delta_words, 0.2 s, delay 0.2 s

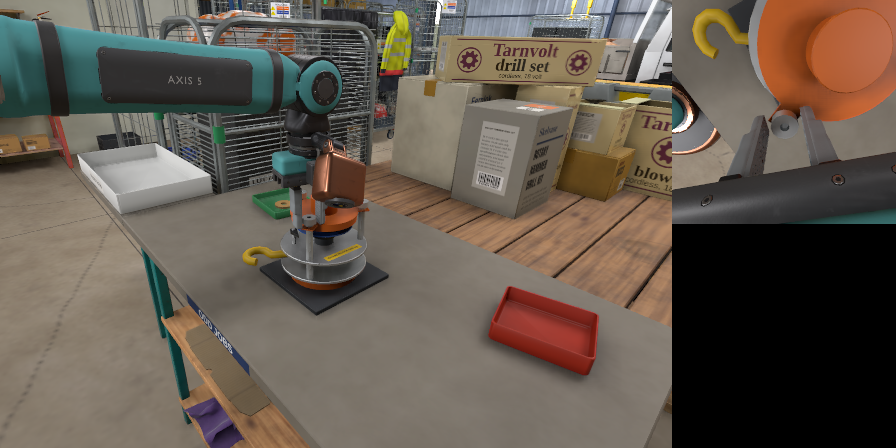R -41 290 621, 0 100 1, 87 0 49, 33. Base. Camera 454, 1 43 90, 100 -2 0

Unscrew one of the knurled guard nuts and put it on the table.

R right 0 cw 43 B500500500
